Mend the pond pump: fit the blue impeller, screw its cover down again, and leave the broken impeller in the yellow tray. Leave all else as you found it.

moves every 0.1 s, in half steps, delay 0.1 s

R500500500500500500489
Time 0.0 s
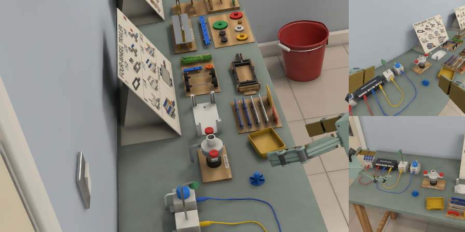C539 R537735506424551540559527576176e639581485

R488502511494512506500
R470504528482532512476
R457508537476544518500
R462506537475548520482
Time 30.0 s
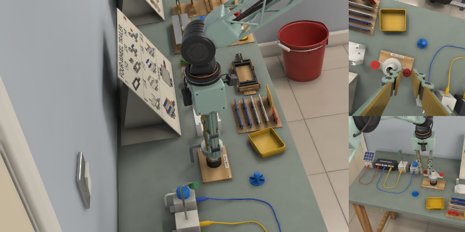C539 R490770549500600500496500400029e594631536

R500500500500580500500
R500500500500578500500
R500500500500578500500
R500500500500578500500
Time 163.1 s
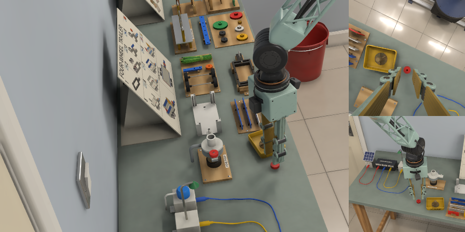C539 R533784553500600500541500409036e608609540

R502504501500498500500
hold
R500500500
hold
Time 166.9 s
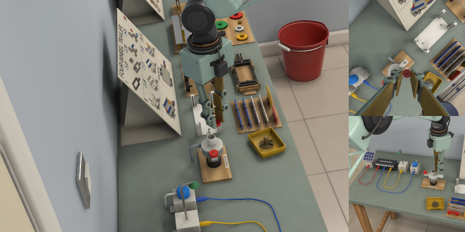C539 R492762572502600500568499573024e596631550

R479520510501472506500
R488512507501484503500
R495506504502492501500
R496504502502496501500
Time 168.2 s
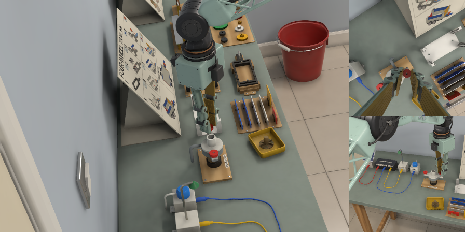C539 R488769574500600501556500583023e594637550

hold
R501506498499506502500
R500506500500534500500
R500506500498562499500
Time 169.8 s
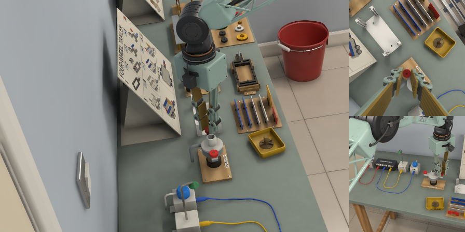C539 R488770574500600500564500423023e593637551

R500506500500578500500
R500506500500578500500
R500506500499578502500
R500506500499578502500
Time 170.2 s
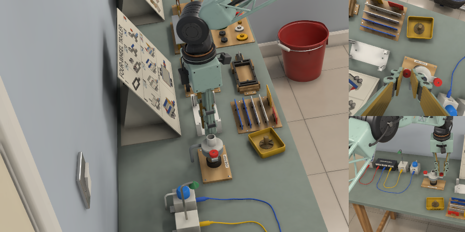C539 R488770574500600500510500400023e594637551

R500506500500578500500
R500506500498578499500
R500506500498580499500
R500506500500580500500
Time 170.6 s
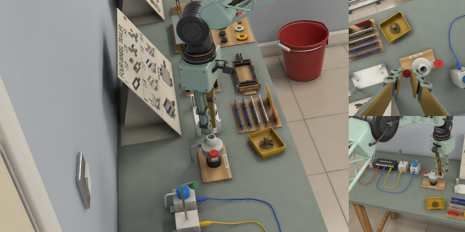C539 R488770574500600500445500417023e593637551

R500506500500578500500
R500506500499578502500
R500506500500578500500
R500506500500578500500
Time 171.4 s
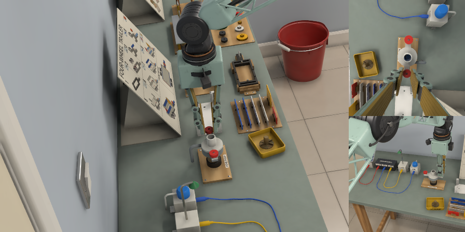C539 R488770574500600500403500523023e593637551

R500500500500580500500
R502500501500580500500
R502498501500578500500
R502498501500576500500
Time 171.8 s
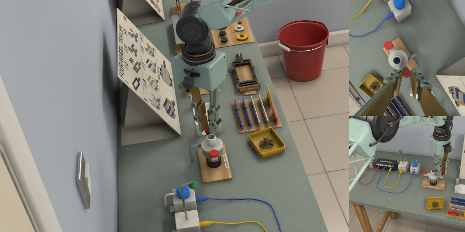C539 R488770574500600500429500570023e593637551

R502496501500576500500
R502494501500578500500
R502494501500578500500
R502492501500562500500
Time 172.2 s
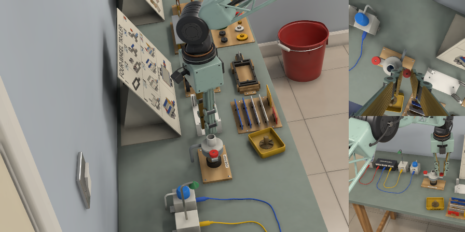C539 R488770574500600500488500599023e594637551

R502492501500530500500
R502492501500508500500
hold
hold
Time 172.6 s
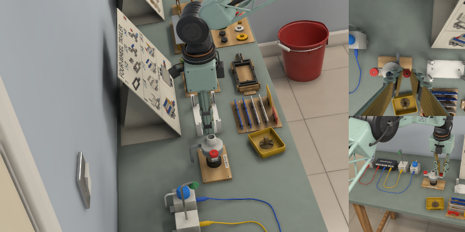C539 R488770574500600500502500600023e594637551

R502492501500498500510
R502492501498498499506
R500494500
R498500499500500500500
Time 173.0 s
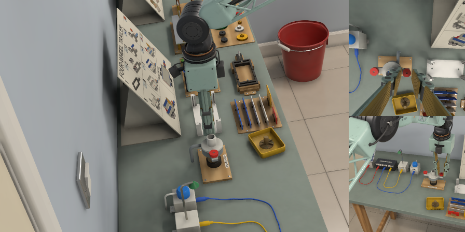C539 R488769574500600500502500600034e594637551

hold
hold
R500500500500484500500
R500502500500452500500
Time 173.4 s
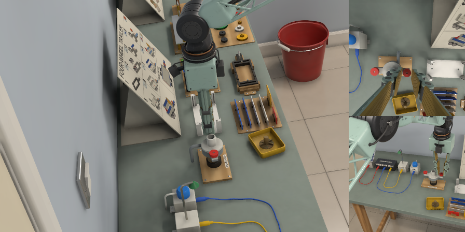C539 R488769574500600500497500600030e594637551

R500500500500428500500
R500500500500422500500
R500500500500422500500
R500500500500420500500
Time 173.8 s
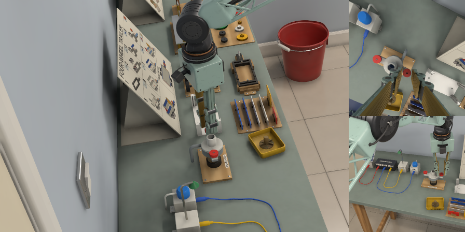C539 R488769574500600500449500586030e594637551

R500502500500420500500
R500500500500422500500
R499500502500422500500
R500500500500422500500
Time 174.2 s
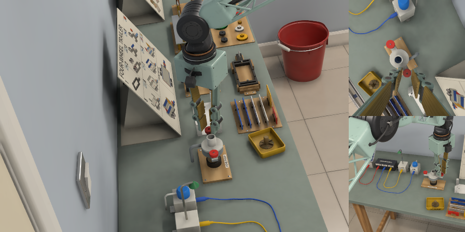C539 R488769574500600500406500533030e594637551

R500500500500422500500
R500500500500420500500
R500500500500420500500
R500502500500422500500
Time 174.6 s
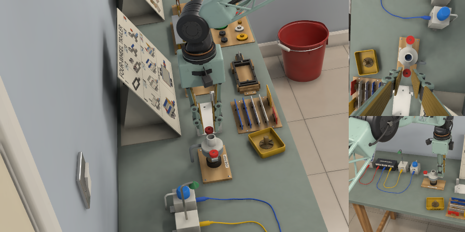C539 R488769574500600500404500472030e594637551

R500502500500422500500
R500500500500422500500
R500500500500420500500
R500500500500420500500
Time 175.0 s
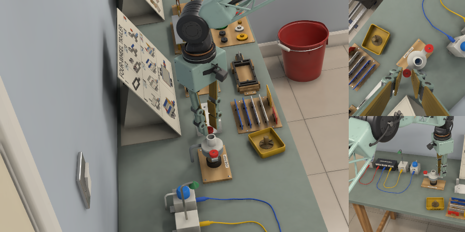C539 R488769574500600500432500426030e594637551

R500500500500422500500
R500500500502422501500
R500500500502422501500
R500500500500420500500
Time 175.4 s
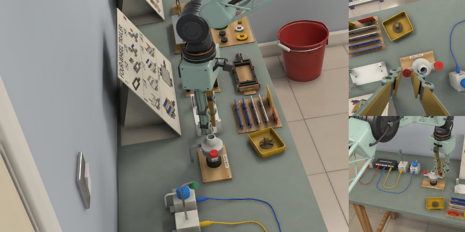C539 R488770574500600500495500400030e594637551

R499500502501420498500
R500502500500422500500
R501502498500422500500
R502500501500422500500
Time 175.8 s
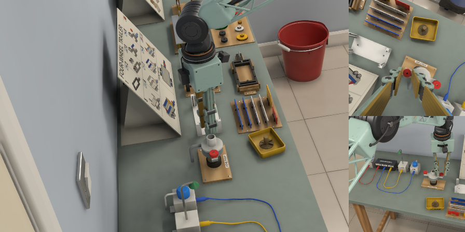C539 R488770574500600500548500412030e594637551

R498500499500422500500
R500500500500422500500
R500500500500420500500
R500500500500420500500
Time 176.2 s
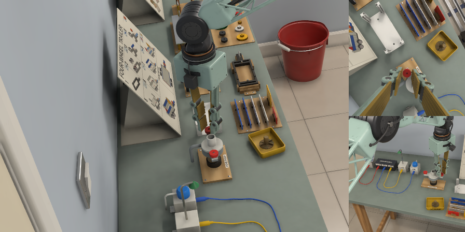C539 R488770574500600500590500456030e593637551

R500502500500422500500
R500500500500422500500
R500500500500422500500
R500500500500422500500
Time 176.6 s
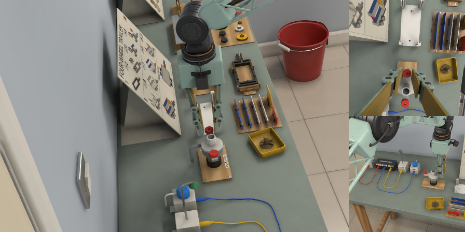C539 R488770574500600500599500516030e593638551

R500502500500420500500
R500500500500420500500
R500500500500422500500
R500500500500422500500
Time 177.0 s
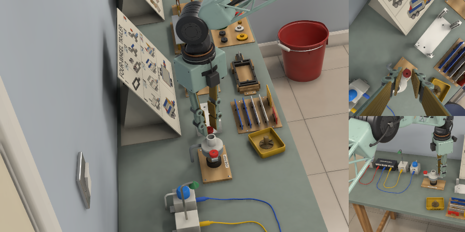C539 R488770574500600500571500571030e593638551

R500502500500442500500
R500500500500476500500
hold
R500500500500502500471
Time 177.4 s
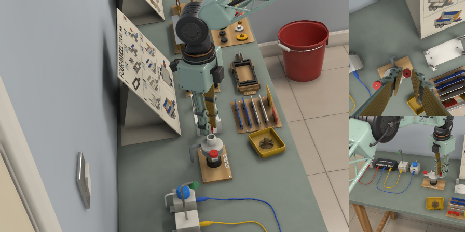C539 R488770574500600500543500590030e593638551

hold
hold
hold
hold
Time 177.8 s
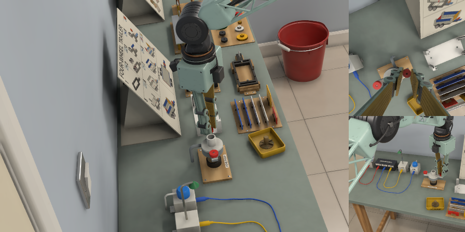C539 R488770574500600500544500590024e593638551

R500500500500520500500
R500500500500554500500
R500500500500574500500
R500500500500580500500
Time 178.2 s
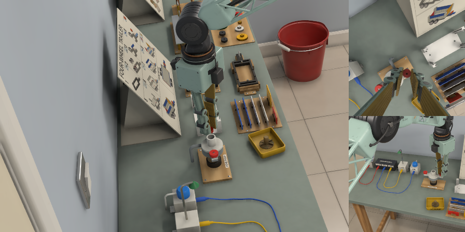C539 R488770574500600500567500575023e593638551

R500500500500580500500
R500500500500578500500
R500500500500578500500
R500500500500580500500
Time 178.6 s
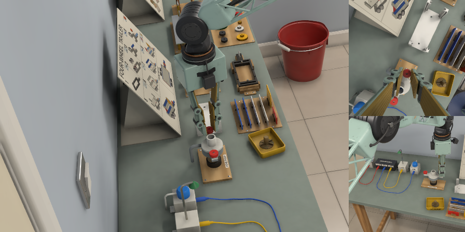C539 R488770574500600500599500515023e593638551

R500500500500580500500
R500500500500578500500
R500500500500578500500
R500500500500578500500
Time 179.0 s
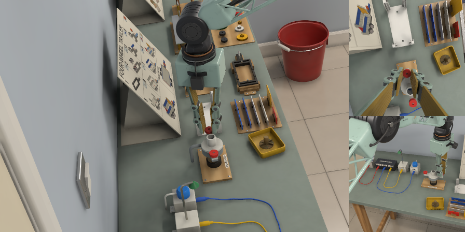C539 R488770574500600500592500461023e593638551

R500500500500580500500
R500500500500580500500
R500500500500578500500
R500500500500578500500
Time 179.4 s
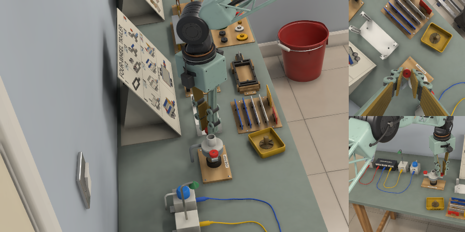C539 R488770574500600500553500415023e593637551

R500500500500580500500
R500500500500580500500
R500500500500578500500
R500500500500578500500
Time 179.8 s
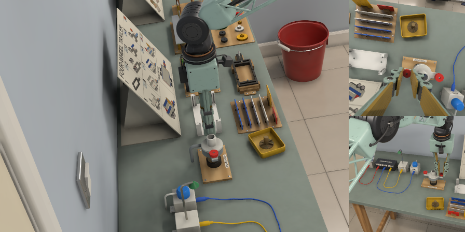C539 R488770574500600500486500401023e593637551

R499500502500578500500
R499500502500580500500
R499500502500580500500
R500500500500578500500
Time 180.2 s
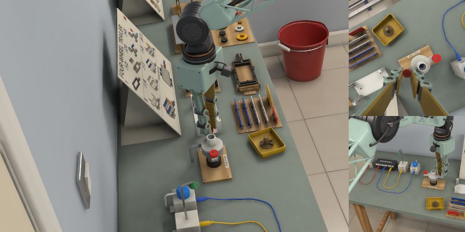C539 R488770574500600500431500428023e593638551

R500500500500578500500
R500500500500580500500
R499500502500580500500
R499500502500578500500
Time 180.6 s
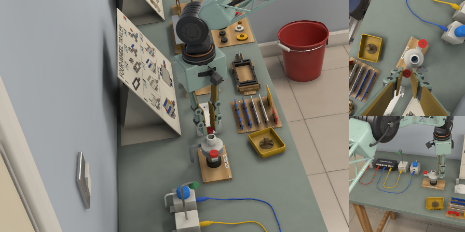C539 R488770574500600500403500474023e593638551

R499500502500578500500
R500500500500578500500
R500500500502580501500
R500500500502580501500
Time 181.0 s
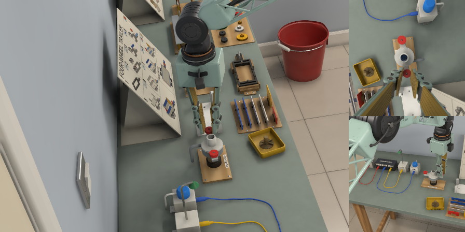C539 R488770574500600500409500542023e593638551

R499500502500578500500
R499500502500578500500
R500500500500580500500
R500500500500580500500
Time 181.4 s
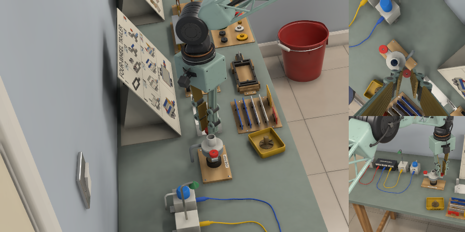C539 R488770574500600500443500582023e593638551

R500500500500578500500
R500500500500576500500
R500500500500552500500
hold
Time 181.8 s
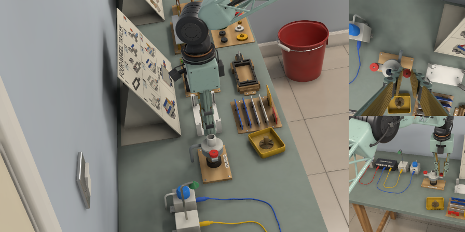C539 R488770574500600500501500600023e593638551

hold
R500500500500500500510
R500500500500500500506
hold
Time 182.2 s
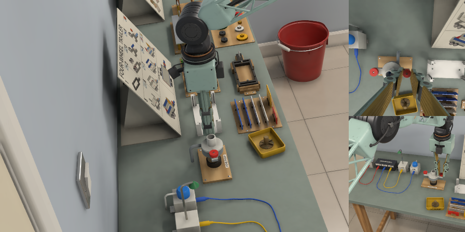C539 R488770574500600500502500600030e593638551

hold
R500500500500498500500
R500500500500472500500
R500500500500440500500
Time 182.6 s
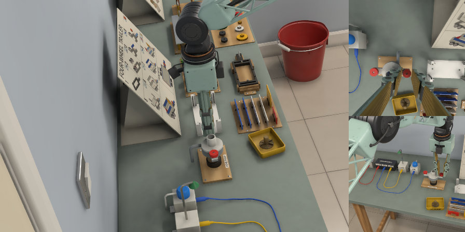C539 R488770574500600500498500600030e593638551

R500500500500424500500
R500500500500420500500
R500500500500420500500
R500500500500422500500
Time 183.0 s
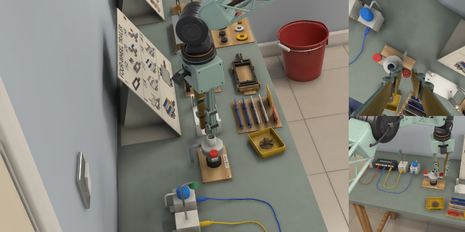C539 R488770574500600500437500578030e593638551

R500500500500422500500
R500500500500420500500
R500500500500420500500
R500500500500422500500
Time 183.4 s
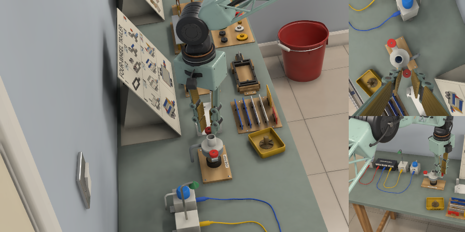C539 R488770574500600500406500534030e593638551

R500500500500422500500
R499500502500422500500
R499500502500422500500
R500500500500420500500
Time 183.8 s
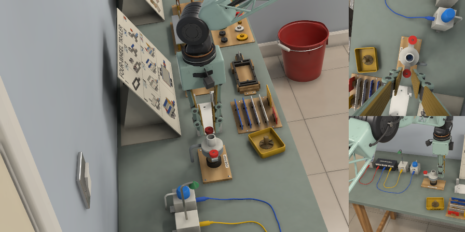C539 R488770574500600500404500474030e593638551

R500500500500420500500
R500498500500422500500
R500500500500422500500
R500500500500422500500
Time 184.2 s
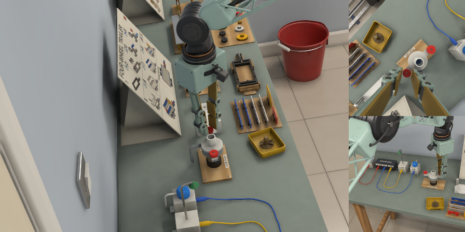C539 R488770574500600500443500418030e593637551

R500500500500422500500
R500500500500422500500
R500500500500420500500
R500500500500420500500
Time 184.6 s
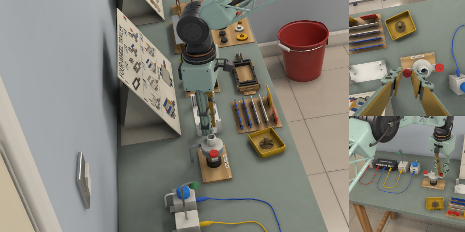C539 R488770574500600500494500400030e593637551

R500500500500422500500
R500500500500422500500
R500500500500422500500
R500500500500422500500
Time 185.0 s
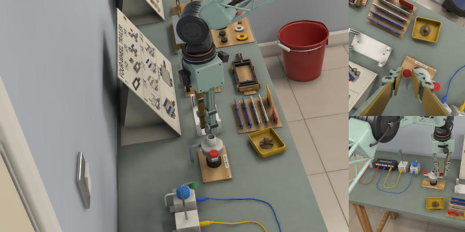C539 R488770574500600500559500419030e593638551

R500500500500420500500
R500500500502420501500
R500500500502422501500
R500498500500422500500
